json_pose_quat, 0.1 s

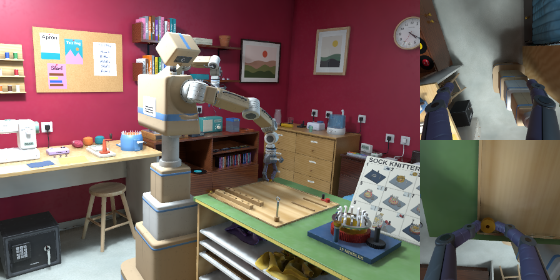R 480 -304 804, 0 0 -100, -99 -15 0, 20, tips 0 -22 145, 0 14 145. L 454 281 1163, 0 0 -100, 0 -100 0, 126, tips 0 75 146, 0 -74 147. Base. Camera -764 -1761 1380, 49 85 -19, 87 -50 2
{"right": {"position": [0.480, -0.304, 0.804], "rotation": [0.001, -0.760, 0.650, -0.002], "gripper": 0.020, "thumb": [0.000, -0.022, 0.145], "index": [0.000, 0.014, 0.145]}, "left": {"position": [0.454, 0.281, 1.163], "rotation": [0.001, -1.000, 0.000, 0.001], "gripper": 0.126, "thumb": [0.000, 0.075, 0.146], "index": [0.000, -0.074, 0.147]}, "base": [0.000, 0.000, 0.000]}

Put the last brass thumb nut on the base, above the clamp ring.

{"right": {"position": [0.476, -0.315, 0.826], "rotation": [0.000, -0.745, 0.667, -0.002], "gripper": 0.005, "thumb": [0.000, -0.007, 0.140], "index": [0.000, -0.006, 0.136]}}
